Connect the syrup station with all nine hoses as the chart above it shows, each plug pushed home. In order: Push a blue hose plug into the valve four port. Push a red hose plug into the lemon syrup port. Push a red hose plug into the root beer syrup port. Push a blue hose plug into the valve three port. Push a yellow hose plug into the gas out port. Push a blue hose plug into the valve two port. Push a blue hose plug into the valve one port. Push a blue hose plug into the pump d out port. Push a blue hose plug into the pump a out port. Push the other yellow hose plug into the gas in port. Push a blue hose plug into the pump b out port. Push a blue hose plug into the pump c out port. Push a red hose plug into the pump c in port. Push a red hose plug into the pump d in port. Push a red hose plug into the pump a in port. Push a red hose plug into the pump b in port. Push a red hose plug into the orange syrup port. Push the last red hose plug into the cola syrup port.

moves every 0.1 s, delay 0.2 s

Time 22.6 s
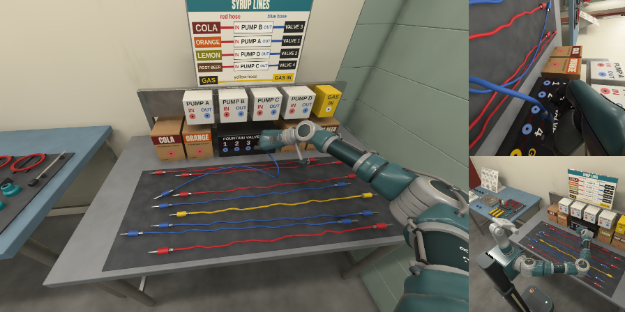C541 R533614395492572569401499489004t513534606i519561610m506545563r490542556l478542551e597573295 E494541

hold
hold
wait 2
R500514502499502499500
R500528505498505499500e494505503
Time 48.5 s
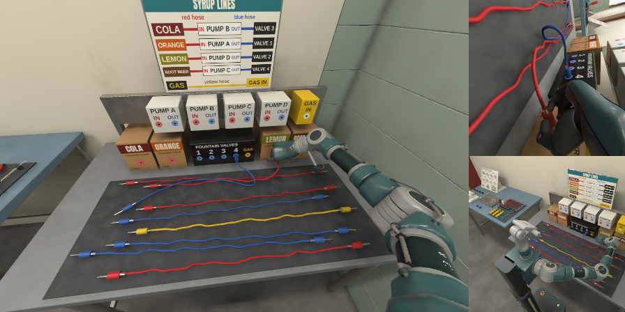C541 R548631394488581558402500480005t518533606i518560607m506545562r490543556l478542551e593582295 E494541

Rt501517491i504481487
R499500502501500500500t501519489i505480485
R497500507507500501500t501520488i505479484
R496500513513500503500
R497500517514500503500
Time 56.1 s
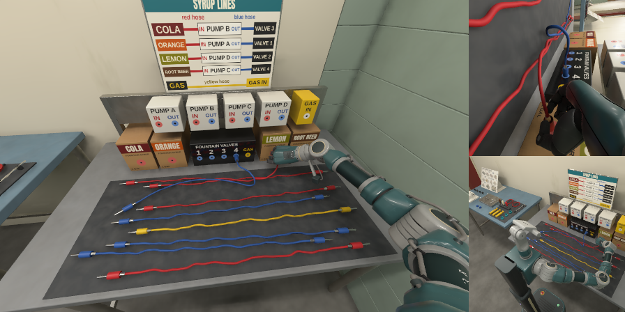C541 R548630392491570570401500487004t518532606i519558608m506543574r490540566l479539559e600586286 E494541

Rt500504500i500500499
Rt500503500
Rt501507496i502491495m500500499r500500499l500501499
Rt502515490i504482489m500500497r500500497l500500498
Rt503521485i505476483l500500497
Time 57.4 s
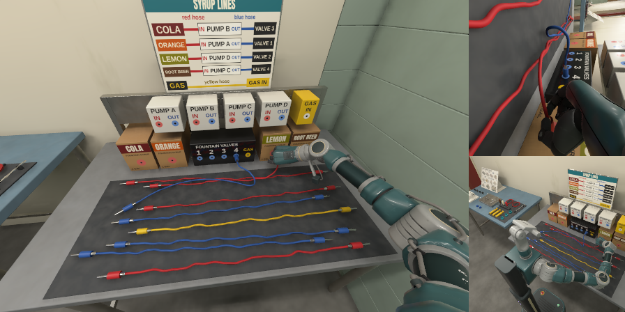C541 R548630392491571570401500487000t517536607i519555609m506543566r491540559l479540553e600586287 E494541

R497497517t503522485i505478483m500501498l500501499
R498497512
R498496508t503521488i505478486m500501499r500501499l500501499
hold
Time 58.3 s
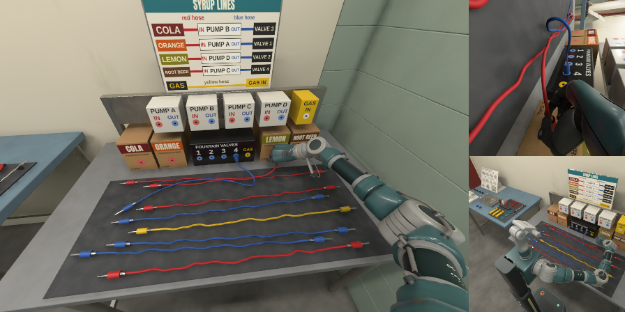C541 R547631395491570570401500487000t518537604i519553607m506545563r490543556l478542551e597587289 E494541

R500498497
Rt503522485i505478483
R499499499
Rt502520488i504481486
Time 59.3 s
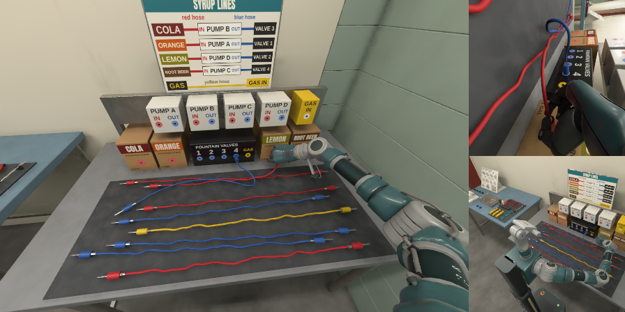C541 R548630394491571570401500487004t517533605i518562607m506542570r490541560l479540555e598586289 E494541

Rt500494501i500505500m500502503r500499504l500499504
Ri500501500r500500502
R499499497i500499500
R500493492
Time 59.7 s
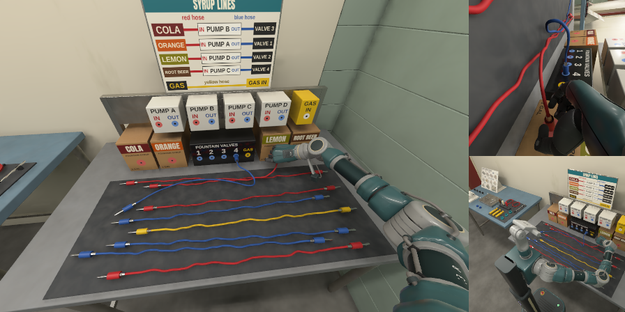C541 R548630394491571570401500487017t517524606i517570607m506544574r490540566l479539560e598586289 E494541

R501485484i500499500
R502476474
R503472465
R505470458500501500500
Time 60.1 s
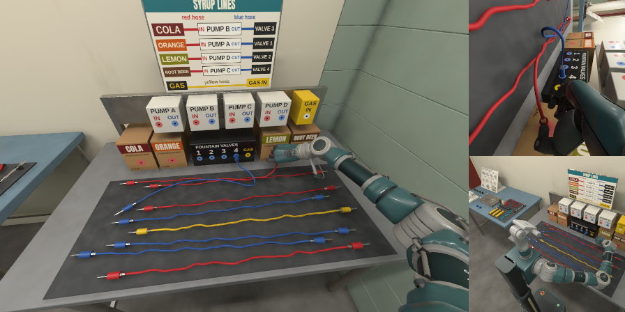C541 R548624388491571570401500487017t517524606i517569608m506544574r490540566l479539560e604582284 E494541

R507471455500503500500
R511477460500509500500
R515484470500515500500
R516493481500519501500
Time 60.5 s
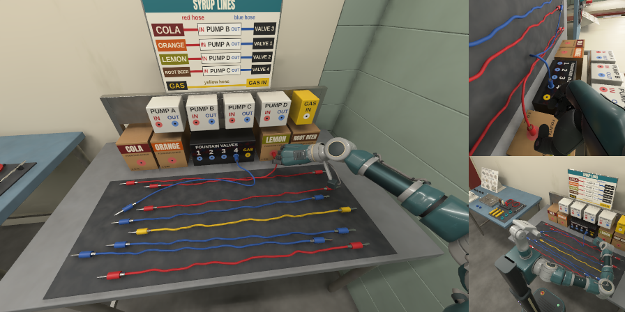C541 R552613371496570571400501494017t517524606i517569608m506544574r490540566l479539560e616573269 E494541

R516498490500520501500
R515501495500519501500
R515501497499519500500
R515501498499520500500
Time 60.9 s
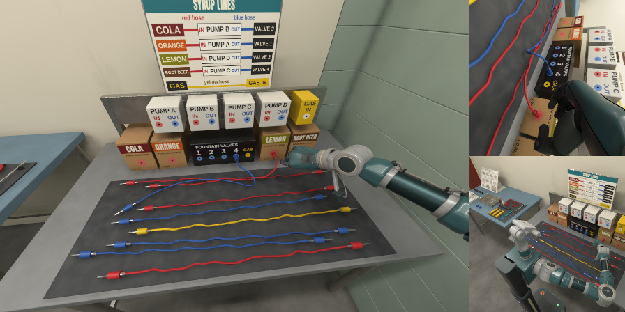C541 R561611366517571569403500525017t517524606i517569608m506544574r490540566l479539560e621567261 E494541

R516501499500520500500
R516501500501520500500
R516500501501520500500
R516500502500520500500
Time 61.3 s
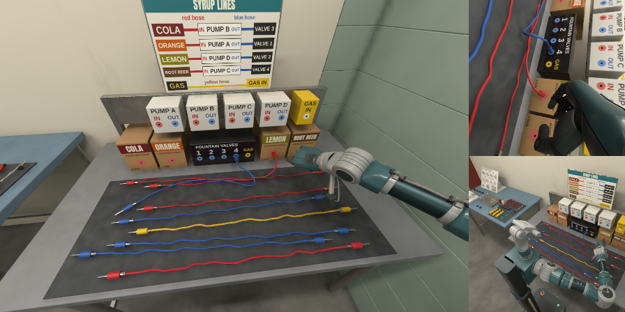C541 R568611365534571562412500548017t517524606i517569608m506544574r490540566l479539560e621567260 E494541

R516500503500520500500e498502506
R515500504500520500500
R515500505501520500500
R515502506500520500500
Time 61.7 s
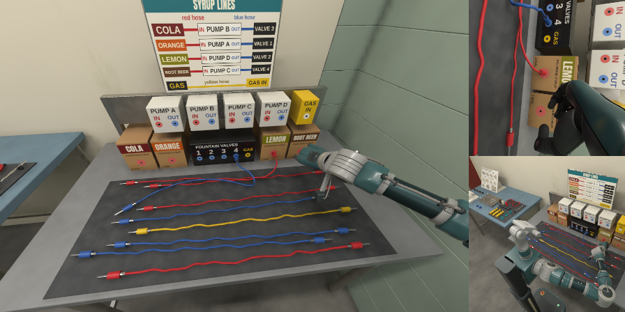C541 R576611367550571549430500571017t517524606i517569608m506544574r490540566l479539560e620569263 E494541

R516503508500520500500
R516503510500520500500
R516503511500519499500
R515504514500519499500
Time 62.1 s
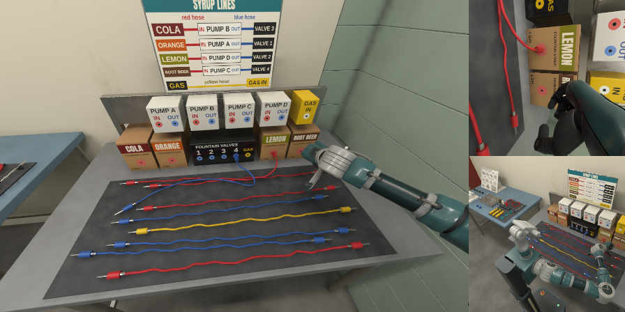C541 R583612370562571533453500588017t517524606i517569608m506544574r490540566l479539560e617574269 E494541

R515505516500520500500
R515508516500520500500
R515512515500518499500
R510517511501513499500
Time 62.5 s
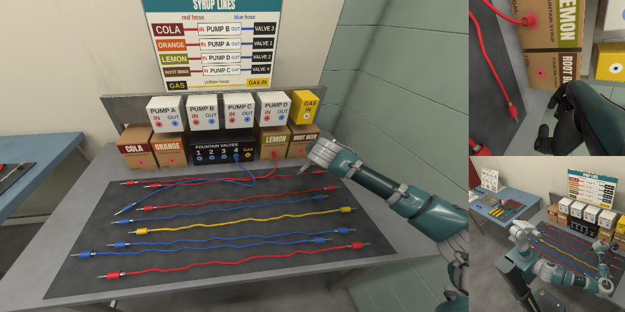C541 R591615376569571511484501599017t517524606i517569608m506544574r490540566l479539560e610579278 E494541

R505520505501507499500
R501514501
R500505499500500500500
hold
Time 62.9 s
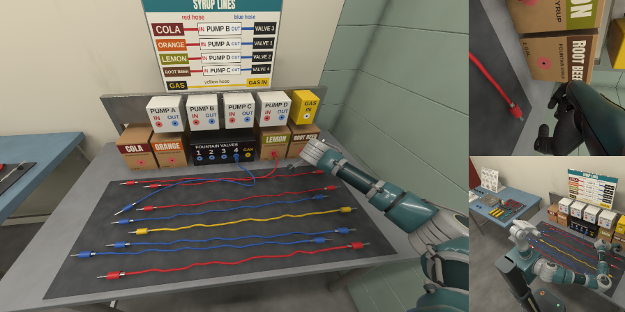C541 R594621378571571505493500600017t517524606i517569608m506544574r490540566l479539560e605583282 E494541

hold
R503518502503498500500
R506536505505497500500
R506543504504497500500
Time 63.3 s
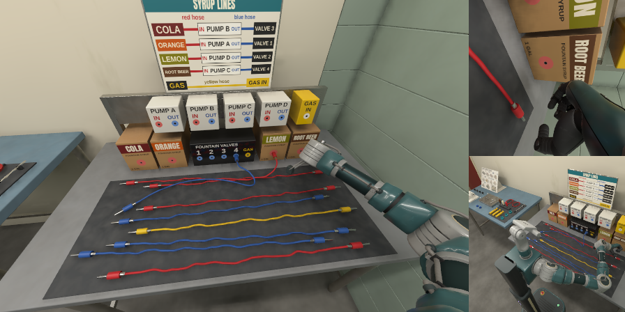C541 R594623379570571507492499600017t517524606i517569608m506544574r490540566l479539560e606584281 E494541

R502535502e497509497
R500521499501499500500e499504499
hold
hold
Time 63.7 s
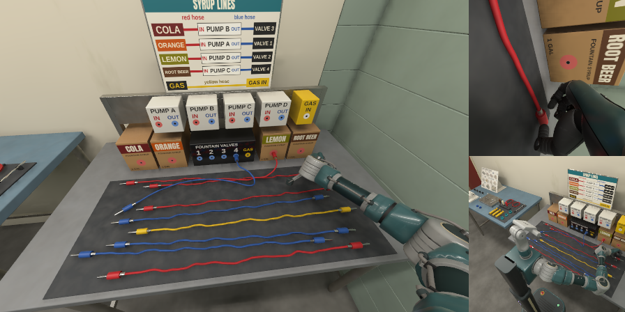C541 R596638380570570511490495599017t517524606i517569608m506544574r490540566l479539560e604588280 E494541

hold
R499502500
R499503500
hold
hold
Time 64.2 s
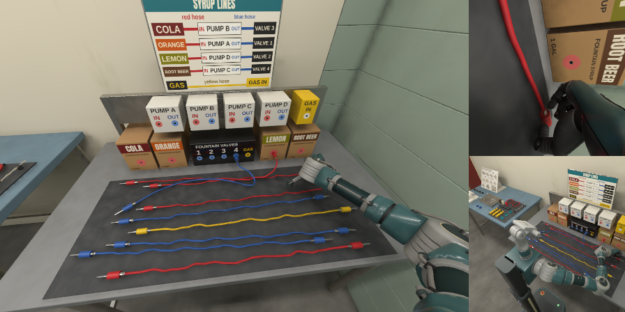C541 R596638380570571511489495599017t517524606i517569608m506544574r490540566l479539560e604589280 E494541

hold
Rt500505500i500495500
hold
hold
Ri500495500
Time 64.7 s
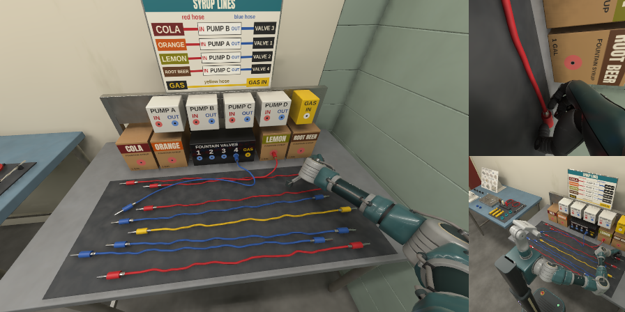C541 R596639380570571511489495599011t517528606i517565608m506544574r490540566l479539560e604589280 E494541

Rt500501500i500495500
Rt500502500i500495500
Rt500503500i500495500
Rt500499500i500499500
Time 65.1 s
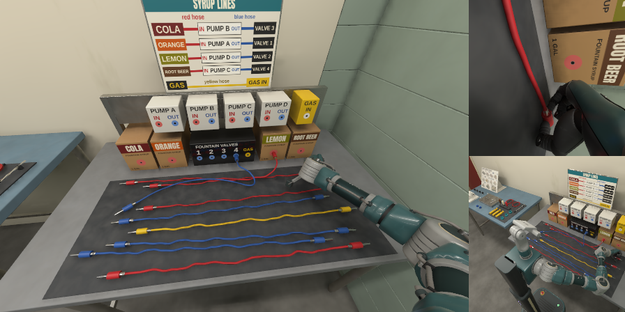C541 R596639380570570511489495599007t517530606i518561608m506544574r490540566l479539560e604589280 E494541

Rt501508496i502492495m500500498r500500499l500501498
Rt502517491i503484489m500500497r500500497l501500497
Rt503523487i505479485m500500497l501500497
Rm500500497r500500497l501501497
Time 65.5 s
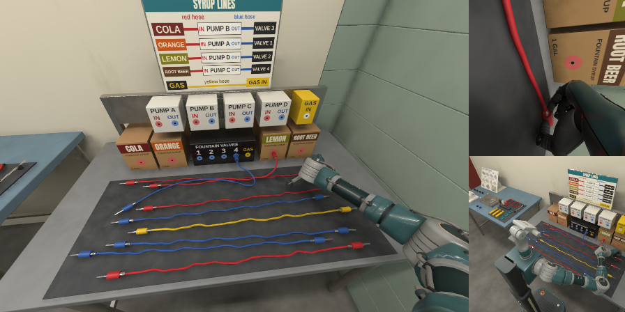C541 R596638380570570511489495599005t517531606i519560608m506544572r490540565l479539558e604589280 E494541

R499496499t503523486i503477484m500500497r500500497l501500497
R500487498t503524486m500500497r500500497l500500498
R500475493m500500497r500500497l500500498
R500465484500499500500
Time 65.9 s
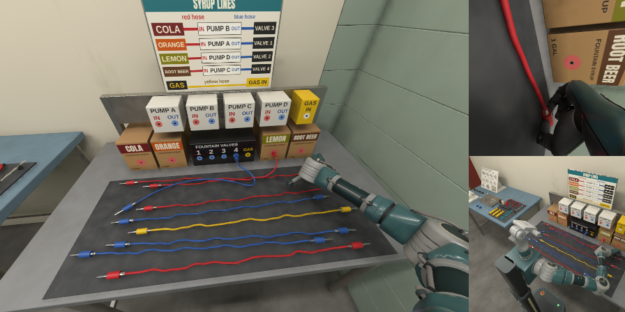C541 R596635380570570511489495599005t518532607i518560609m507544568r490540561l479539555e605588279 E494541

R500463480499495499500t503524485m500500497r500501497l500501498
R498469482498489497500
R495478487497484496500m500500497l500501498
R493485492497482496500i505477483m500501498r499501498
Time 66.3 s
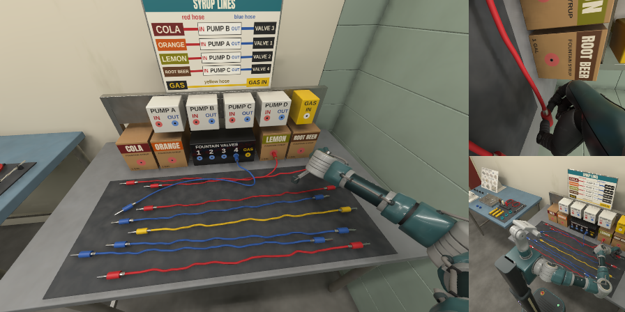C541 R595621373570569518478497598005t518532607i518560609m507544565r491541558l479540553e612581274 E494541

R493489495496482496500
R493492497496482496500
R493493497497482496500
R493495497497482496500m500500499r500502499l500501499
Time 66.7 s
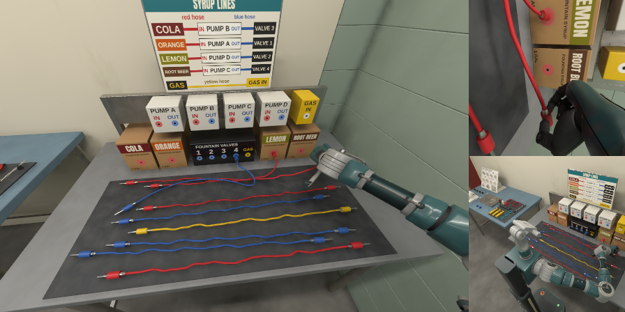C541 R593617372568566533453504588005t518532607i518560609m507545563r490542556l478541551e617575268 E494541

R493496497497482497500
R493497498496482497500
R494498499496482496500
R494499499496482496500
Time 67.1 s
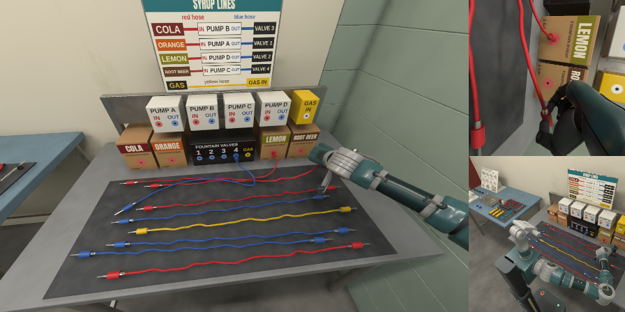C541 R590615372562565545435510575005t519532607i518560609m507545562r490543555l478542551e619570264 E494541

R494500499497482496500
R493500499497482496500
R494500500496482496500
R494499500496482496500
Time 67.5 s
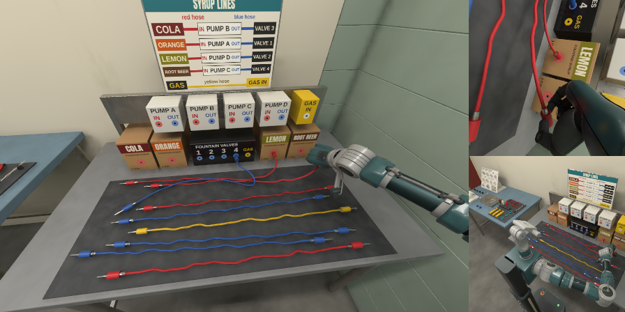C541 R587615373551564558417519552005t520532607i518560609m507545562r490543555l478542550e620568262 E494541

R494499501497482496500
R494499502497482496500
R494499503496482496500
R493498503496482496500t500523485e497498508
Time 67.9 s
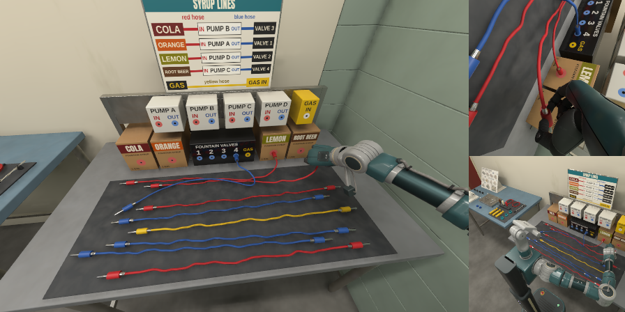C541 R584615374540564565408525531005t520532607i518560609m507545562r490543555l478542550e620566263 E494541

R493497505497482496500
R493497507497482496500
R493499513497483496500
R492499523497486497500
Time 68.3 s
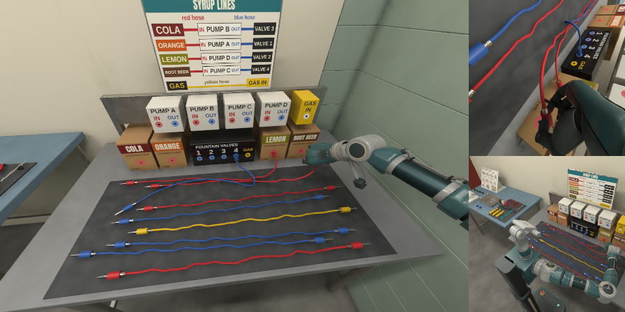C541 R581614377524566571405532502005t520532607i518560609m507545562r490543555l478542550e618567267 E494541

R493501527498490498500
R495502524
R497502515500499499500
R498500506
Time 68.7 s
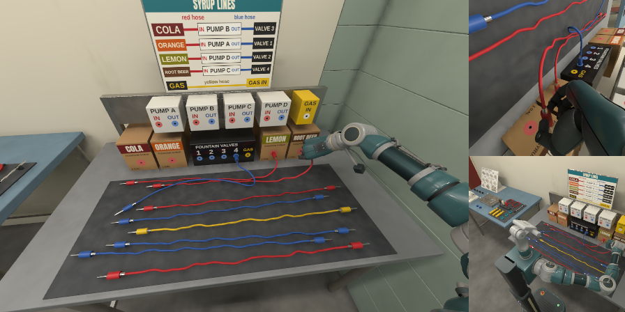C541 R579614386516568572406533490005t520532607i518560609m507545562r490543555l478542550e612571278 E494541

hold
hold
hold
Rt499523484
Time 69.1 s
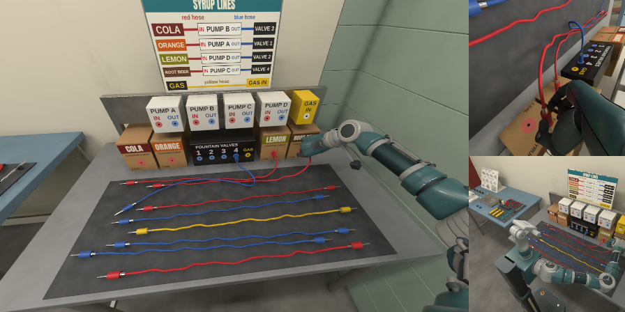C541 R578614388517567572406534490005t520532607i518560609m507545562r490543555l478542550e610571280 E494541

R500502500
R503513501498498499500
R506524503496496499500
R508530504495494500500
R508528505495495500500
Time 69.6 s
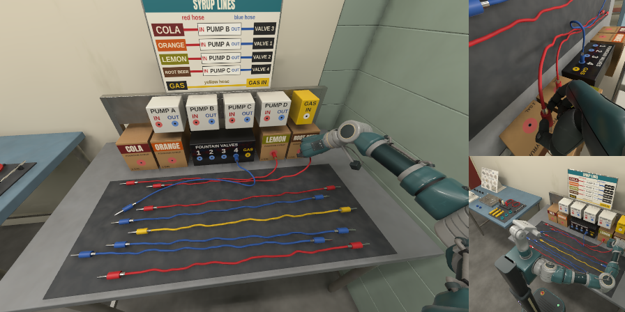C541 R580620389516569570407534487005t519532607i518560609m507545562r490543555l478542550e609573282 E494541

R505521508496496499500
R501512512
R500505509499499499500
hold
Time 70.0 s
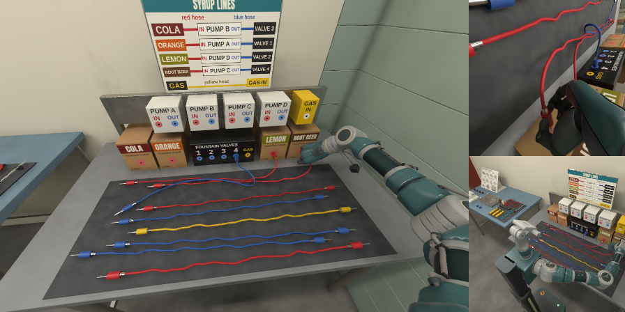C541 R582629393511573567408533479005t519532607i518560609m507545562r490543555l478542550e603577288 E494541

Rt499523484i505476482
hold
R499500499
R498500500
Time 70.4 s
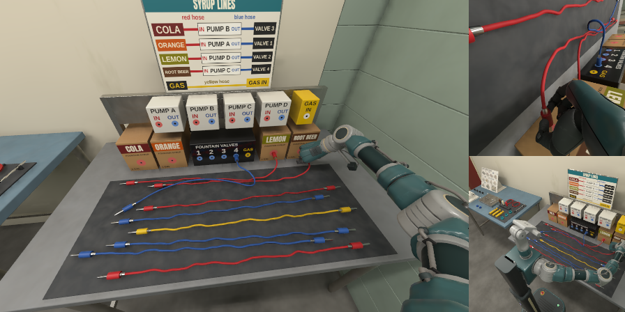C541 R582629394512573567408534479005t519532607i518560609m507545562r490543555l478542550e602577289 E494541

R498500501
R498500502e497497504
R498501503e496498505
R498501503e496499505
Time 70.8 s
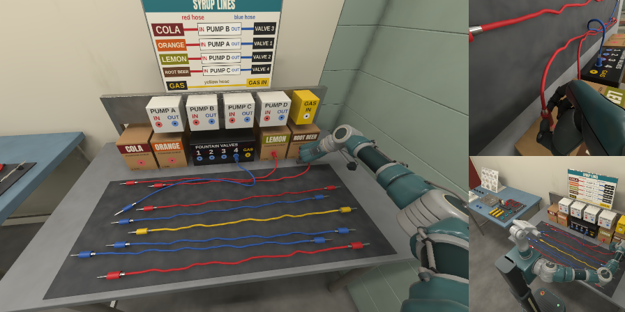C541 R582629395512573567408534479005t518533607i519560609m507545562r490543555l478542550e601577290 E494541

R498501503
R498499504
R499500499
R499500498
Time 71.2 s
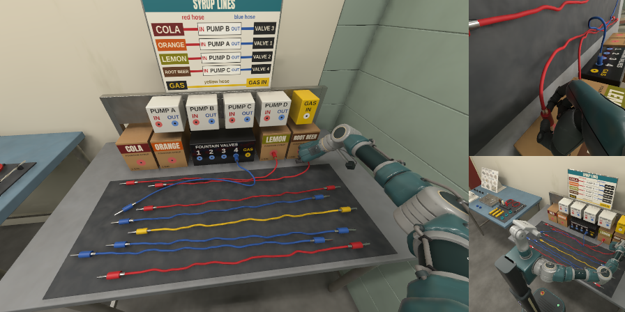C541 R581630396512574567408534479005t518533607i519560609m507545562r490543555l478542550e600576292 E494541

hold
Rt502522485i505475480
hold
hold
